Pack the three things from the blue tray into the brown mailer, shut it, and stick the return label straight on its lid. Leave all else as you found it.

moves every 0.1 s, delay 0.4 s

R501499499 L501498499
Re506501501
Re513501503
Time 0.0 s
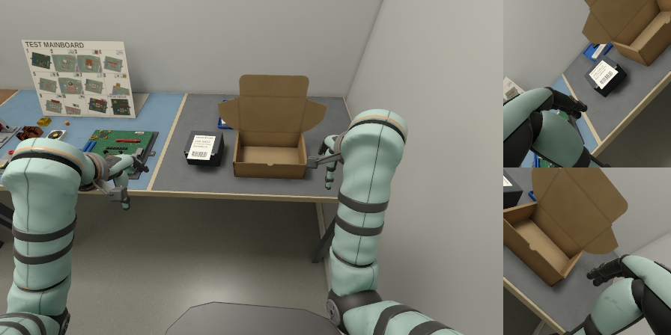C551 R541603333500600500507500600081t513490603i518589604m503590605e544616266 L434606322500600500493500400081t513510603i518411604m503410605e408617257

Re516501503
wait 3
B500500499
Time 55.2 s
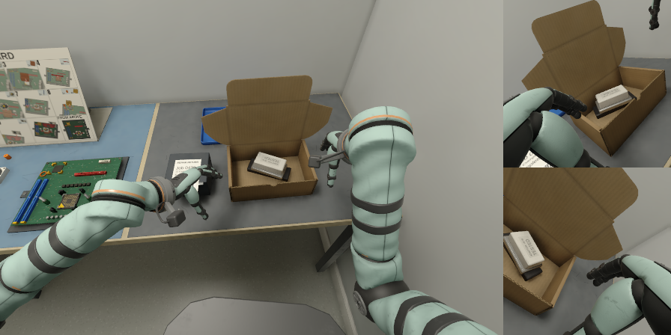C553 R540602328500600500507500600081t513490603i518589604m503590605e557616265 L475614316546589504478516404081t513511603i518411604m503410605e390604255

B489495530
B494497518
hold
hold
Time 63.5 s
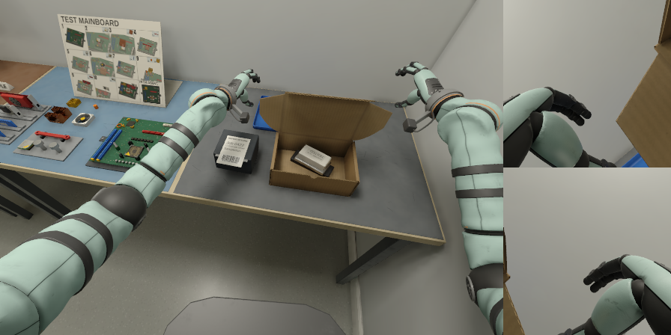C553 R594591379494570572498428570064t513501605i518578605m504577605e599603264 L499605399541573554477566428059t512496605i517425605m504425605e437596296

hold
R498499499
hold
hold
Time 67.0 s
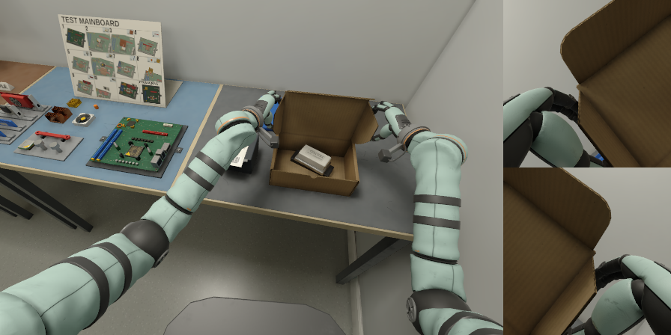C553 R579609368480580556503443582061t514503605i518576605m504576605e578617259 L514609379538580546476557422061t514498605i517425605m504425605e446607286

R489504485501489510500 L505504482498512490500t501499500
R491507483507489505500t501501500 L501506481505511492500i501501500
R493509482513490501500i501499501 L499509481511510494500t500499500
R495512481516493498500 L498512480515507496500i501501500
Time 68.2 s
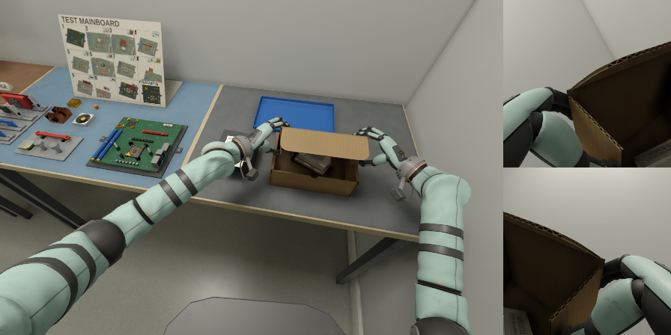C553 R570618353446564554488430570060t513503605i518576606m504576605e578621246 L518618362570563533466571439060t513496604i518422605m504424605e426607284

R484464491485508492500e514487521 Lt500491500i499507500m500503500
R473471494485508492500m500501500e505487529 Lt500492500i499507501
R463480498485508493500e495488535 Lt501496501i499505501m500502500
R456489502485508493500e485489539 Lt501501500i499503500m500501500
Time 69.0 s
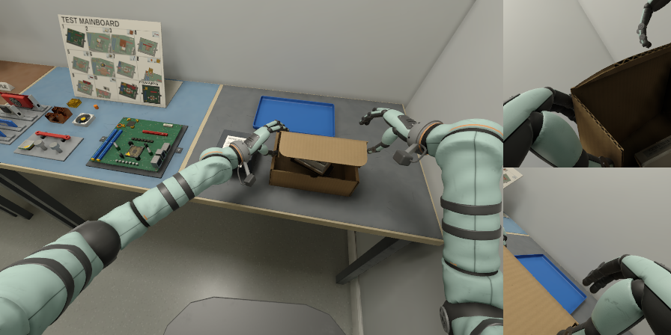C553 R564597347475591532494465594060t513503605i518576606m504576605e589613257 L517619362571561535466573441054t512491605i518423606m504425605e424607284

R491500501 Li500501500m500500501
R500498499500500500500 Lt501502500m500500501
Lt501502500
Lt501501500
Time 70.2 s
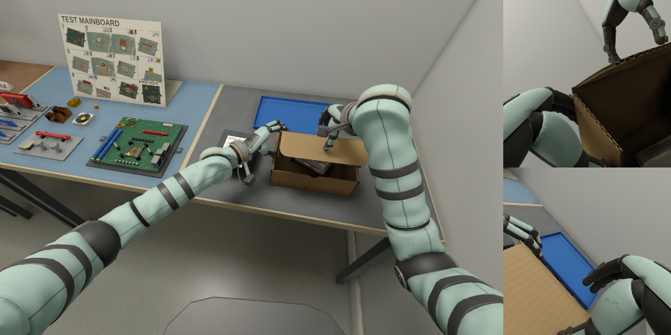C553 R543602351491599512503488599060t513503605i518576606m504576605e575609273 L517619362571561535466573441058t512494605i518423606m504425605e424607284

R501513505505500500500 L473477503t500505499
R501513506503500500500 L473476499t500501500
R502512505503500500500t499503500 L478477497
R501512502505500500500t499504500 L486482497
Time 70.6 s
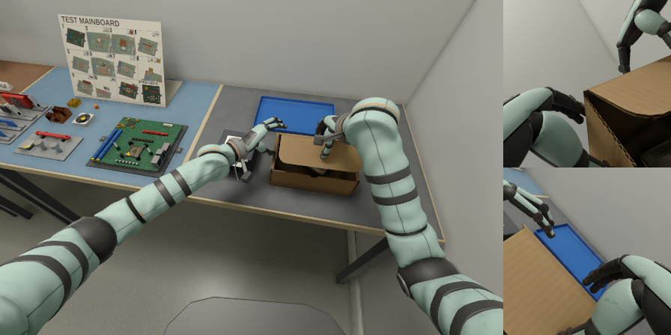C553 R543611352490599509503491600061t513502605i518576606m504576605e576611270 L514617363571561535466573441071t512502605i518418606m504419606e421604285

R501513498509500500500t499505500 L494491497
R500513493512500500500t499506500
R499513490512500499500t499507500
R498512487509500499500i499498499
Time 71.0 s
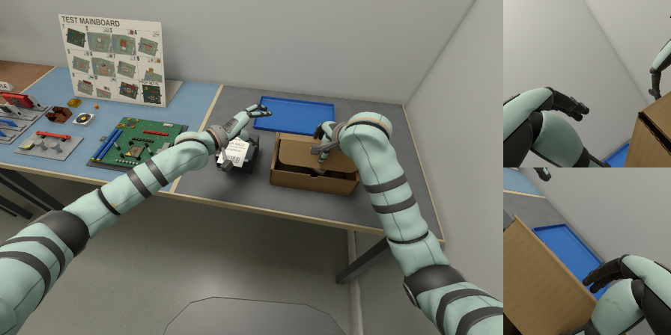C553 R544617355490598514503486599064t513500604i518576606m504576605e579612268 L503607364571561535466573441078t512506604i518416606m504415605e411600286

R497512482t499506500
R496511481497500501500t499506501i499495500m500495500
R497509486489500501500m500494500
R498507491485500501500t500499500i500496500m500493500
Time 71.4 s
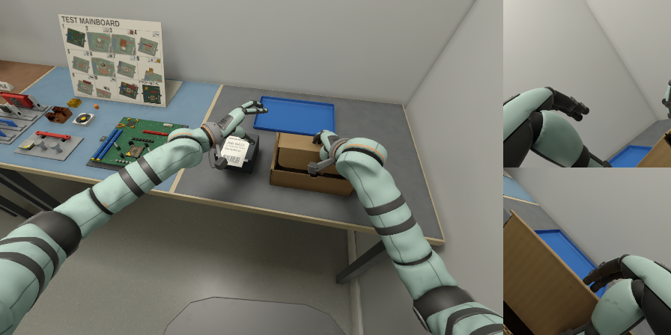C553 R543622353491595529503471596064t513501604i518578605m504577605e581616259 L502605364571561535466573441078t512506605i518416606m504415605e409599285

R498506495484500501500t501497500i500499500m500493500
R499504497488499500500t501496500i500501500m500493500
R500502498494499500500
hold
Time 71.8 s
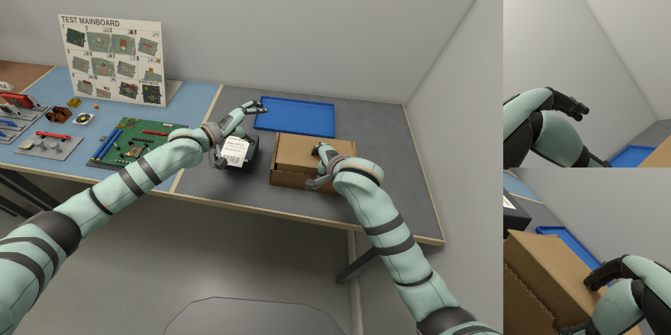C553 R542627346491596526503475597058t512507605i517575605m503579605e580619253 L502606364571561535466573441078t512506605i518416606m504415605e409599285

R500500499
hold
hold
Rm500498501
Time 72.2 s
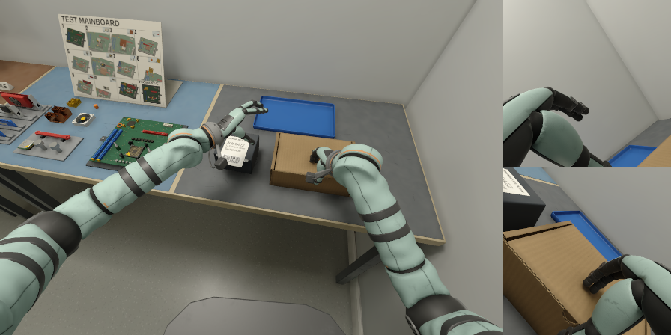C553 R542630344490599509502491600059t513504605i517575605m504574605e578618257 L502606363571561535466573441078t512506605i518416606m504415605e409599285

Rm500499501
L501498500
hold
Rm500500501 L501499499
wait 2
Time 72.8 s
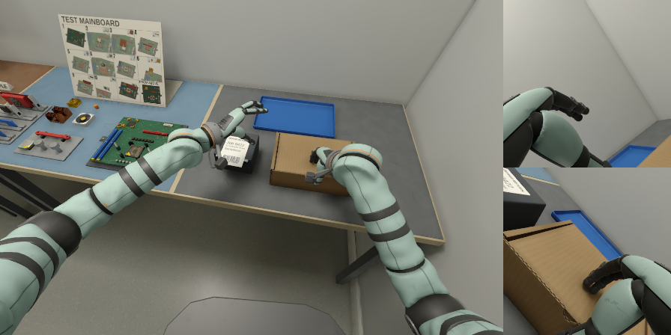C553 R542630344490599509503491600059t513503605i517575605m503574605e578618257 L502606364571561535466573441078t512506605i518416606m504415605e409599285

Rm500501500
L499498498500500501500
L494498494499500504500e492497499
Rm500502500 L486498489497499507500e484493496
L478497486496496510500e477490493
L471493486497492511500e473487491
Rm500503501 L467488488499488509500e472486490
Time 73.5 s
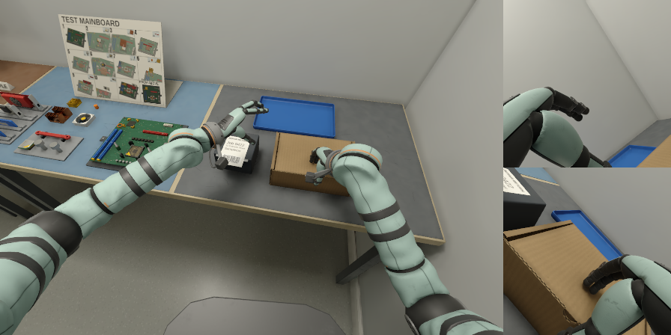C553 R542630344490599509503491600059t513503605i517575605m503574605e578618257 L502606364571562535466573441078t512506605i518416606m504415605e409599285

L467483491502485506500e474485490
L471480494504485503500e479486491
L479482496504489501500e486490493
Rm500503500 L490489497502494500500e493495497
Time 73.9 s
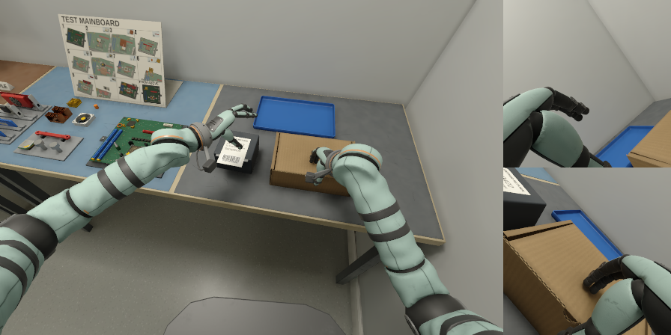C553 R542630344490599509503491600059t513503605i517575605m503574605e578618257 L492605358559572536461565435078t512506605i518416606m504415605e400595282

Le498499499
L501498500
hold
Rm500503501
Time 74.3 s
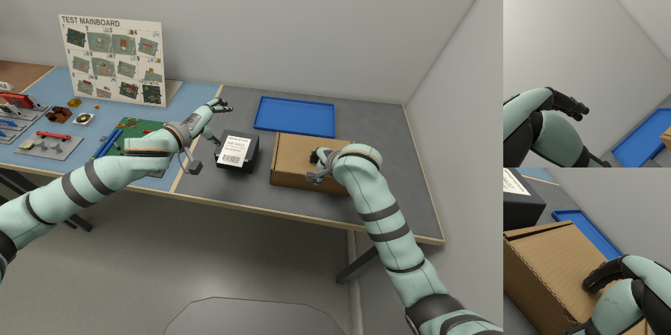C553 R542630345490599509503491600059t513503605i517575605m503575605e578618257 L479598356546573550471566431078t512506605i518416606m504415605e391590278

R502494498
R508481496499501500500 L500499499
R518473493499501499500m500499500
R531477487498501497500e516496499
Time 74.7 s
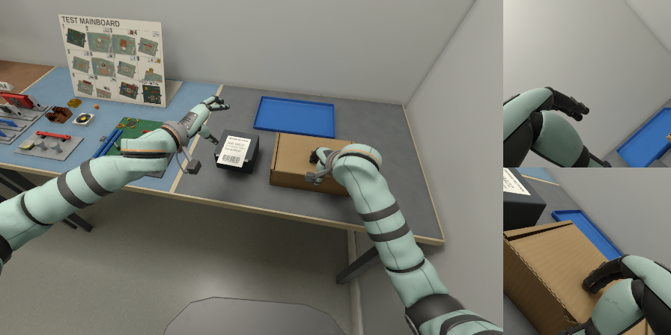C553 R542630345490599509503491600060t513503605i517575605m503575605e578618257 L478597356545573551472566431078t512506605i518416606m504415605e390589277

R542484482497501497500 L501498498501500500500
R546487481497501497500
R547488481497502496500
R546488481496502496500
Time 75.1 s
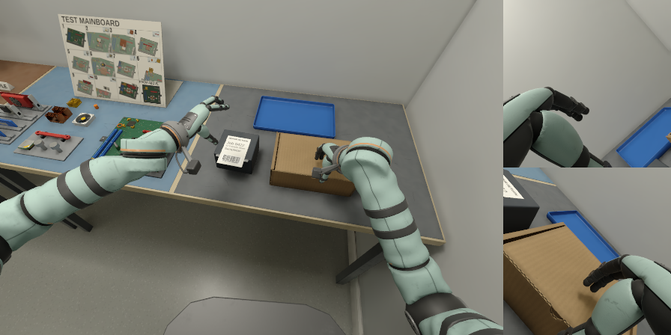C553 R546624343491599508503492600061t513503605i517575605m503578606e578617258 L478597356545573551472566430078t512506605i518416606m504415605e390589277

R543489482496501497500
R535490485497501497500
R525493489
R512496494
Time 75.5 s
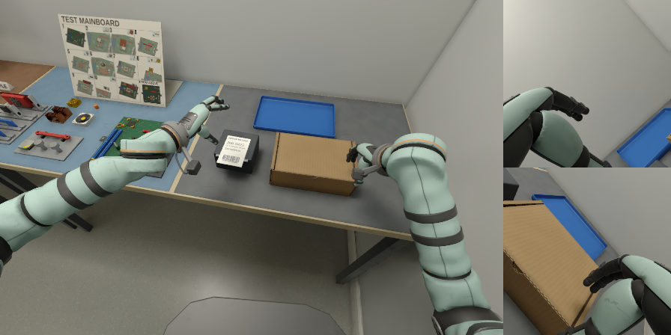C553 R565618335496600504505496600060t513503605i517575605m503576606e589615253 L478596356545573552472567431078t512506605i518416606m504415605e390590277

hold
hold
hold
hold
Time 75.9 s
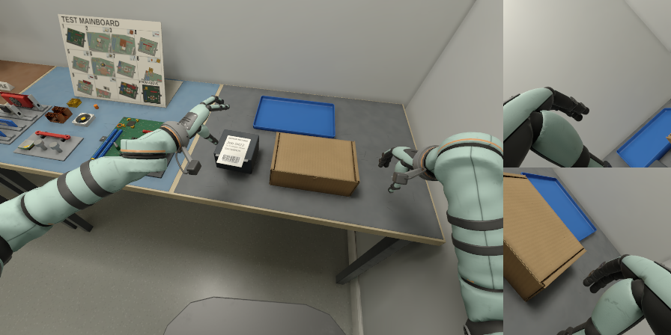C553 R581614329500600500506500600060t513503605i517575605m503576606e597613248 L478597356545573552472567431078t512506605i518416606m504415605e390590277

hold
R501499499
hold
R500499499
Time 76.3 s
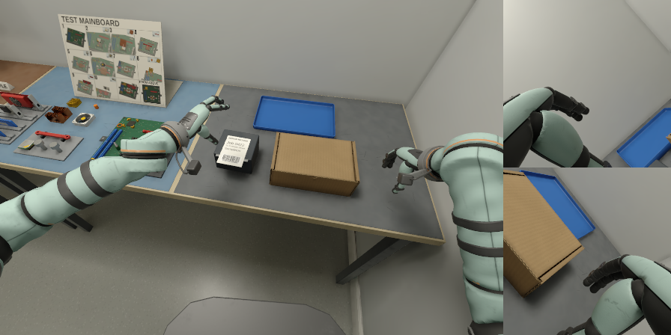C553 R581614329500600500506500600060t513503605i517575605m503576606e598612248 L478597356545573552472567431078t512506605i518416606m504415605e390590277

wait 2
L501515493500495503500t500496500i500501500m500504500
L503531487499489507500t500491500i500507500m500510500
L504539483500486508500t500489500i500509500m500511500e524538481
L504542481500485509500t500491499i500509499m500512499e528538477
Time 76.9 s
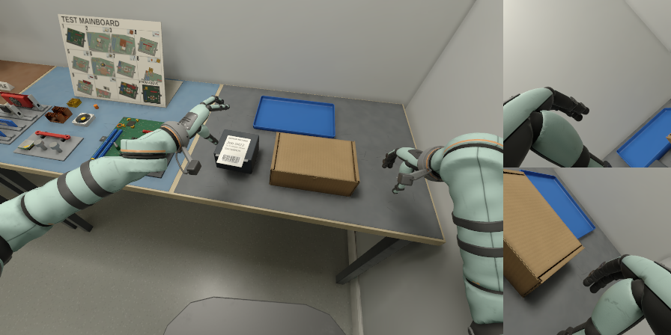C553 R582614329500600500506500600060t513503605i517575605m503576606e598612248 L478597356545573552472567431078t512506605i518416606m504415605e390590277

L504537484500486509500t500491499i500508499m500512499e527533478
L503529488500489507500t500489500i500509500m500511500e523524483
L502516493t500495500i500510500m500505500
L500504497499498501500t500496500i500505500m500504500
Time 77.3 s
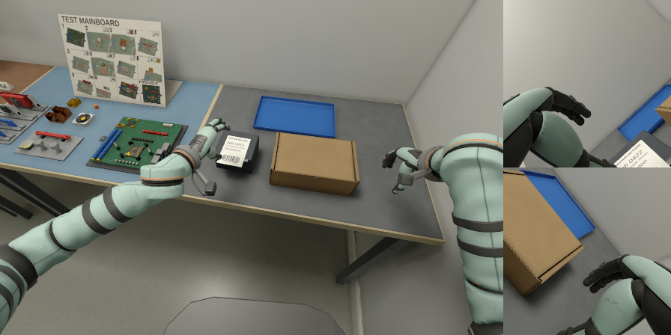C553 R582614329500600500506500600060t513503605i517575605m503576606e598612248 L479611351529577558477564426059t513496605i518424606m504425605e396601271

Lt500497500i500504500
L499498499500500500500i500503500m500501500
Lt501489498i500509498m500504499
L500501501t500499500i500502500m500500501
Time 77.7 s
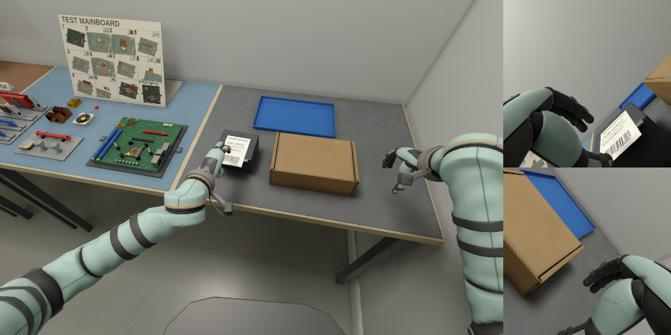C553 R581614329500600500506500600060t513503605i517575605m503576606e597612248 L479622347515579560482562424039t513487605i517435606m504436605e405612264

L502510508i500499500
L504519514m500498501
L504520516i500498500
L504517514
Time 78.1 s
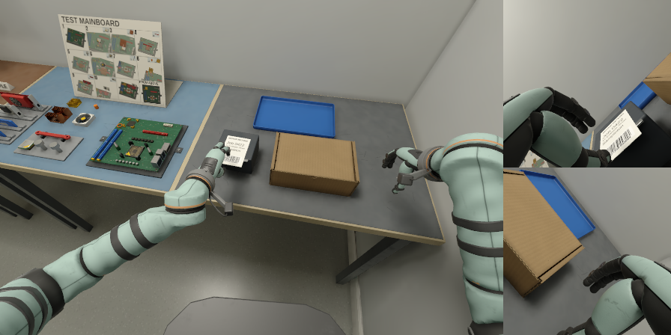C553 R582614329500600500506500600060t513503605i517575605m503576606e597612248 L479622347515579560482561423028t513481604i517441605m504439605e405612264

L502509507
hold
hold
L499499499t500497500i500502500m500504500
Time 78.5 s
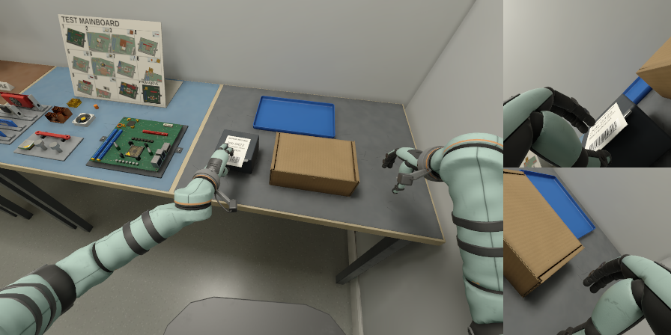C553 R582614329500600500506500600060t513503605i517575605m503576606e597612248 L481630353515579560482561423033t513484604i517438605m504437606e409613265

Lt500494500i500505500m500506500
hold
Lt500495500i500505500m500506500
Lt500496500i500505500m500506500
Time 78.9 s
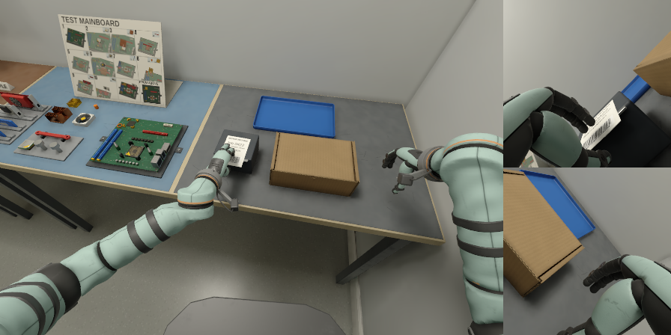C553 R582614329500600500506500600060t513503605i517575605m503576606e597612248 L481632354515579560482562423033t513484605i517438605m504437606e410613266

Lt500496500i500505500m500506500
Lt500496500i500505500m500506499
Lt500496500i500505500m500506499
Lt500495500i500505500m500506500
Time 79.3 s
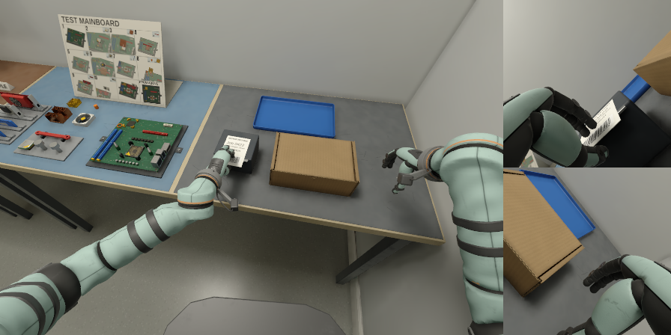C553 R582614329500600500506500600060t513503605i517575605m503576606e597612248 L481632354515579560482561423021t513478605i517444605m504445606e410613266

Lt500495500i500505500m499500500
Lt500495500i500505500
Lt500499499i500505500m500500499
Lt500496499m501501500
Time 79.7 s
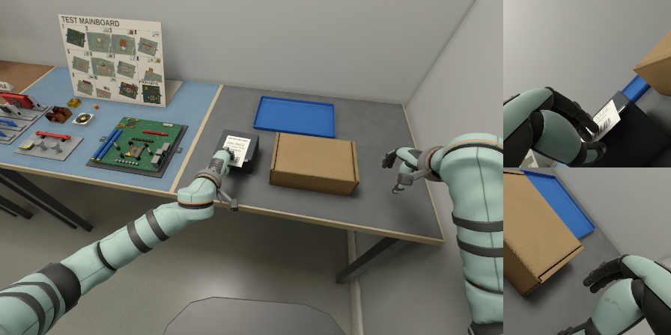C553 R582614329500600500506500600060t513503605i517575605m503576606e597612248 L481632354515579560482561423011t513474605i517450605m504451605e410613266

Lt501486495i500507496m501505498
Lt501489497i500503498m500503499
hold
hold
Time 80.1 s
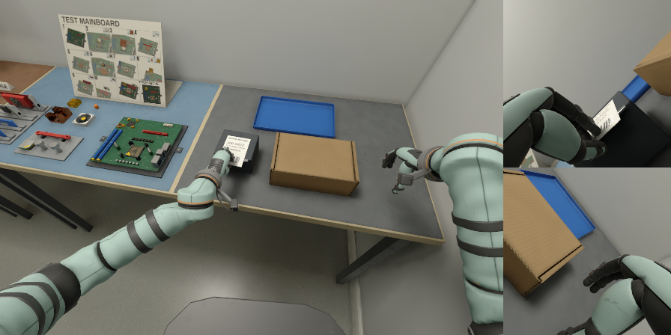C553 R582614329500600500506500600060t513503605i517575605m503576606e597612248 L481632354515579560482562423008t513473605i518454606m503451605e410613266

Li499505499m500503499
Lt501491497i499505498
L500499501t501489497i500506498m500504499
L501490505
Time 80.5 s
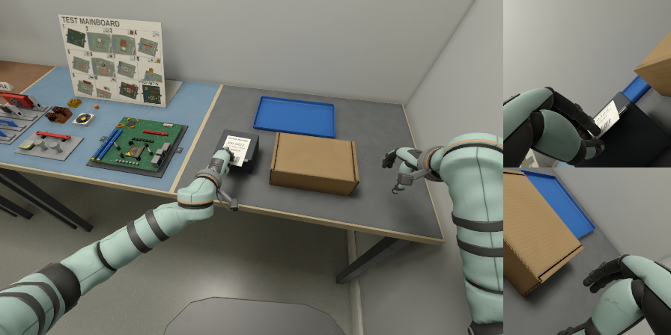C553 R582614329500600500506500600060t513503605i517575605m503576606e597612248 L481631354515579560482562423005t513471604i518454605m503451605e410613267

L502481510t501487496i500507497m500504498e500492516
L503476515t501487496m500503499e501489520
L504474516i499507497m500502499e503490519
L503472513t501491496i499509496m501503498e503490517
L503472511t501490496i499510496m501504498e503490517
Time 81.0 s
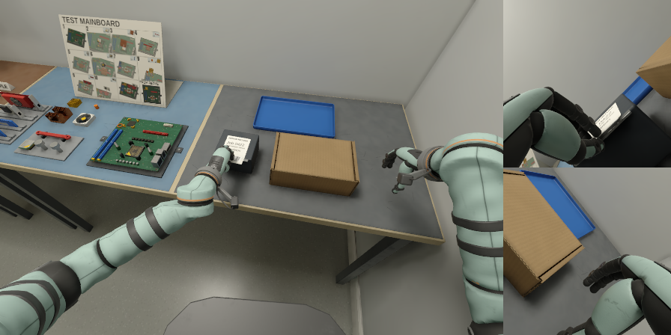C553 R582614329500600500506500600060t513503605i517575605m503576606e598613249 L482629356515579560482562423000t513468604i518457605m503455605e410613268

L504472511t501489496i499511495m500505498
L507472510501500500500t501488495i498511495m500505498
L517470506501499500500t502487495
L529470501502498500500t502485494i498512494m501506497
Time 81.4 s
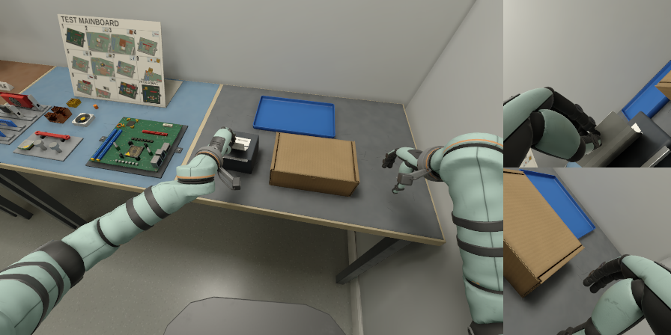C553 R581614329500600500506500600060t513503605i517575605m503576606e597612248 L483618362515579560482561423000t513464603i518456605m504455604e411608275

L540477498503498500500e538500515
L548486497502499499500t504483493i502514494m500506497e544499514
L551492497502499499500t504482492i502515493e547499510
L552497496502498499500e548498507
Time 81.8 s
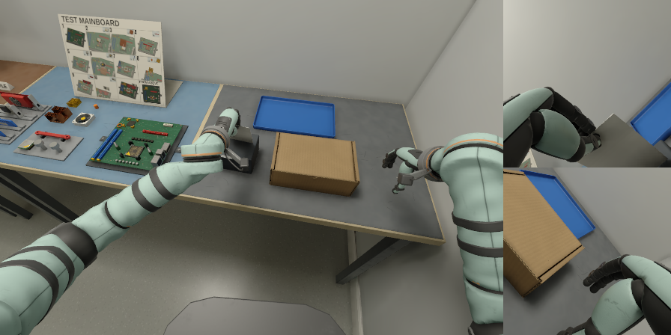C553 R582614329500600500506500600060t513503605i517575605m503576606e598612248 L489606366514578561483562424000t512464603i515457604m504455604e416605282

L552499496502498500500t504480490i500516491m500507496
L552499496502499500500
L551499497502499499500t504478489m501508495
L550501496e541481506
